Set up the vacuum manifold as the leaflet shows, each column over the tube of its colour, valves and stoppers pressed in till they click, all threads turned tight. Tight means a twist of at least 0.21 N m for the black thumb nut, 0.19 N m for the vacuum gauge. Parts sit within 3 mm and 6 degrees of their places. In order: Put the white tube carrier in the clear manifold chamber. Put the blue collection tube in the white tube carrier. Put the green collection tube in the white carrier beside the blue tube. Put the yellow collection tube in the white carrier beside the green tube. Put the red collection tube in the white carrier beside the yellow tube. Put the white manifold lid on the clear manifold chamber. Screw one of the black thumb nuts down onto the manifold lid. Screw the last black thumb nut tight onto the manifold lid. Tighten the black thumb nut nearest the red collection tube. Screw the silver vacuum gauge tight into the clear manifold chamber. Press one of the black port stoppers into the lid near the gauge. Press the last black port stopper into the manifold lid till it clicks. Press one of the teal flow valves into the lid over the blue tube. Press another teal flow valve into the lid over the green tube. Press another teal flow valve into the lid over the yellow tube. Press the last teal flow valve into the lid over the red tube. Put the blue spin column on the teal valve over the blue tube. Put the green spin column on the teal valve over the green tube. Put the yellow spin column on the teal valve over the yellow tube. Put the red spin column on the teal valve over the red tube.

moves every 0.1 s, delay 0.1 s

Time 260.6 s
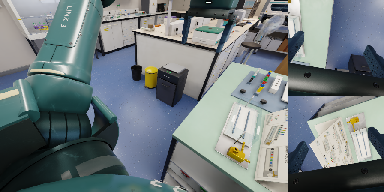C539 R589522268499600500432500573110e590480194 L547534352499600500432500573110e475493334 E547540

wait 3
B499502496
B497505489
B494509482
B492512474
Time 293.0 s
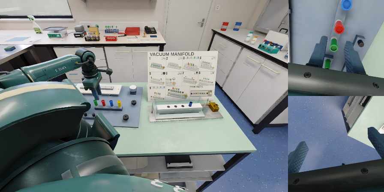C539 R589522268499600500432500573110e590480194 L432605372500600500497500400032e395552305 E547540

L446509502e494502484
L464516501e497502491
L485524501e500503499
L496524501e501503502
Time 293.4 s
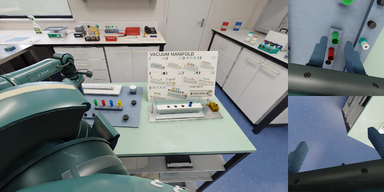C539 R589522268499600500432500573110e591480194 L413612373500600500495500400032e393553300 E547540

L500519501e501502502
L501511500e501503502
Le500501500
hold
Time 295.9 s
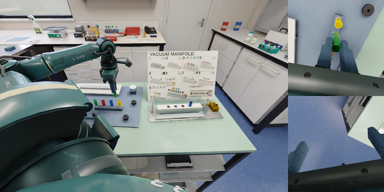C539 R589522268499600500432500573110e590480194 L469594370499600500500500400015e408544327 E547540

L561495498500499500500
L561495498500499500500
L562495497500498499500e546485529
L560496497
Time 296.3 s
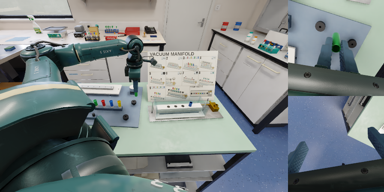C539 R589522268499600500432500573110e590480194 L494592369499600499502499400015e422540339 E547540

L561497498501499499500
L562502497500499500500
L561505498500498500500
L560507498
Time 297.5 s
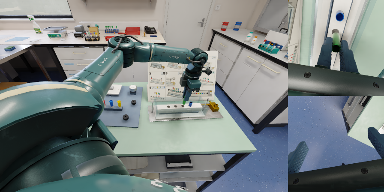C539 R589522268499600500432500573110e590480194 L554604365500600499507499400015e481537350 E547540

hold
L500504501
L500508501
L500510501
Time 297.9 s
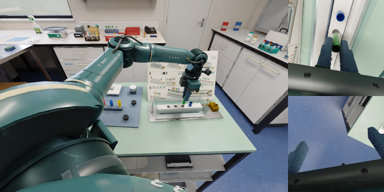C539 R589522268499600500432500573110e590480194 L554605366500600499507499400015e481537350 E547540

L500510501
L500511500
L500511500
L500512500
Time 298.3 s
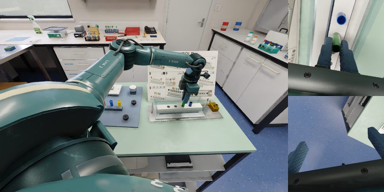C539 R589522268499600500432500573110e590480194 L554610366500600499507499400015e482540350 E547540

L500514500
L500512500
L500509500
hold
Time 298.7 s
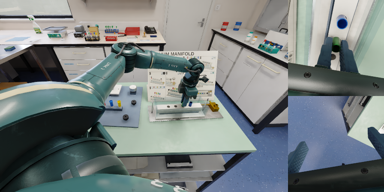C539 R589522268499600500432500573110e590480194 L554615366500600499507499400015e482542350 E547540

hold
L500500500
hold
L500500500500499500517
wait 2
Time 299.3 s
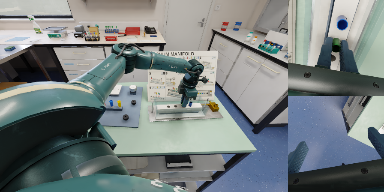C539 R589522268499600500432500573110e590480194 L554616366500600499508499400021e482543350 E547540

hold
L500498500
L500490500
L497480500
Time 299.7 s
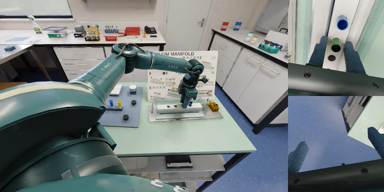C539 R589522268499600500432500573110e590480194 L554615366500600499508499400032e482542350 E547540

L481475501500501500500
L463475502
L449481503500501500500
L442487503
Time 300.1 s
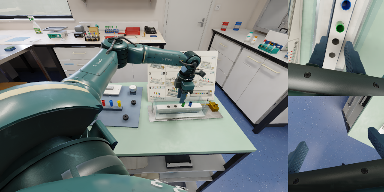C539 R589522268499600500432500573110e590480194 L543605367500600500506500400032e466537352 E547540

L439491502500501501500
L437492502500502501500
L437496503
L436499504499501500500
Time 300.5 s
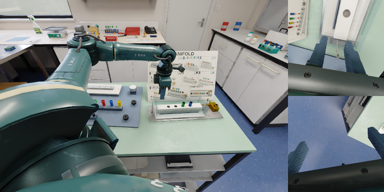C539 R589522268499600500432500573110e590480194 L516600368500600500504500400032e440538348 E547540

L436502503499501500500
L436504503500501501500
L438504503500501501500
L439504502499502501500
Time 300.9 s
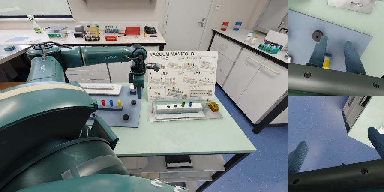C539 R589522268499600500432500573110e590480194 L488601369500600500503500400032e417542335 E547540

L438505502e463510464
L437505503500501500500e467514463
L438504503500501500500
L437504503500501501500
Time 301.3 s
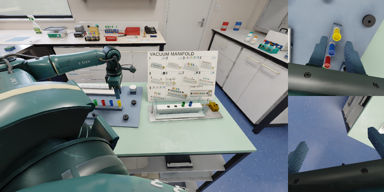C539 R589522268499600500432500573110e590480194 L464603370500600500501500400032e405545323 E547540

L437504503500501501500
L438505503500501500500
L438505503500501500500e488506474
L439504504500502501500e491506478
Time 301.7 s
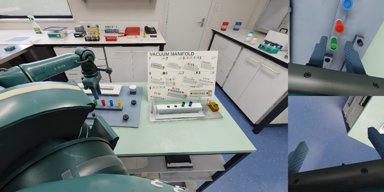C539 R589522268499600500432500573110e590480194 L432605372500600500499500400032e394549305 E547540

L438504503e493504481
L438504503e495501486
L437504503500501500500e497500491
L439504503500502500500e499499497
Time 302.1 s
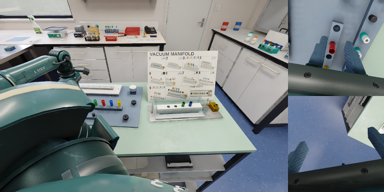C539 R589522268499600500432500573110e590480194 L407606373500600500497500400032e392550299 E547540

L443504504e501500502
L449506503501501501500
L468514503
L487522502
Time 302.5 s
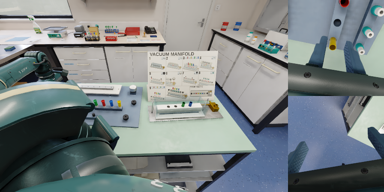C539 R589522268499600500432500573110e590480194 L382608374501600500496500400032e392550300 E547540

L497524502
L500520501
L501510501
hold
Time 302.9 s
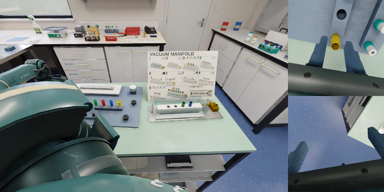C539 R589522268499600500432500573110e590480194 L378618374500600500495500400032e393552301 E547540

L500500500
hold
L500500500500500500468
hold
hold
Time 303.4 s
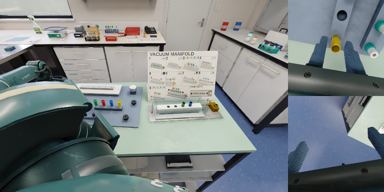C539 R589522268499600500432500573110e590480194 L378618375500600500495500400028e393552301 E547540

hold
hold
hold
L500498500
L500489500
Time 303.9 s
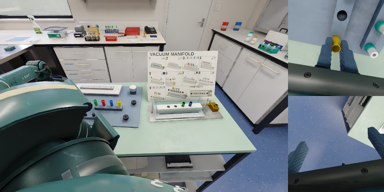C539 R589522268499600500432500573110e590480194 L378618375500600500495500400015e393552301 E547540

L503478500e498495498
L517469499e497495495
L533464498e497495494
L547469497499499500500
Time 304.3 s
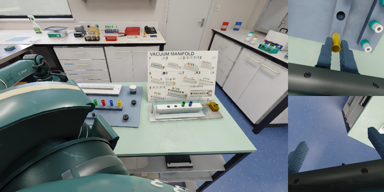C539 R589522268499600500432500573110e591480194 L384607374500600500495500400015e392550299 E547540

L556479497499498500500
L562487497
L564492497500499499500e503501509
L566494497500499499500e505501514
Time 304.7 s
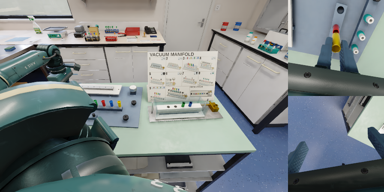C539 R589523268499600500432500573110e591480194 L405600373499600500497500400015e392548299 E547540

L565495496499498499500e508501520
L564495496
L565495497500499500500
L564495497500499500500
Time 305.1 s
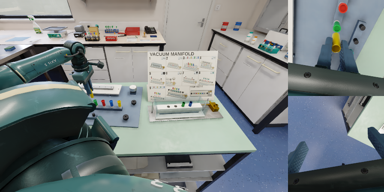C539 R589522268499600500432500573110e590480194 L434597371499600500499500400015e395548307 E547540

L566495497500499499500
L564495497500498499500
L563495496
L564495496500499500500
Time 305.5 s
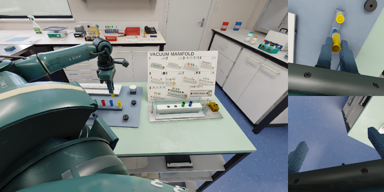C539 R589522268499600500432500573110e590480194 L463595370499600500501500400015e405544323 E547540

L564495497500499500500
L565494497500499499500
L564495497500498499500e548490530
L563497497e550488526
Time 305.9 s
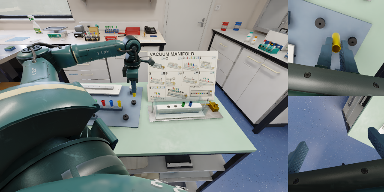C539 R589522268499600500432500573110e590480194 L491592368499600499503499400015e422540339 E547540

L565498496
L564503497501499500500
L563510497
L558516497500499499500
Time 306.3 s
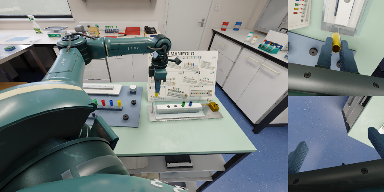C539 R589522268499600500432500573110e590480194 L523593367499600499505500400015e454536351 E547540

L551521497500498499500
L536523498
L519521500
L507513501
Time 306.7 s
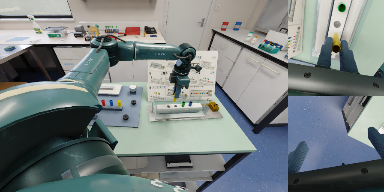C539 R589522268499600500432500573110e590480194 L542601365499600499507499400015e468538352 E547540

hold
L500500500
hold
hold
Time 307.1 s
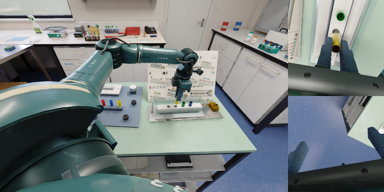C539 R589522268499600500432500573110e590480194 L544604365500600499507499400015e470540352 E547540

L500504500
L500508500
L500510500
L500511500
L500511500
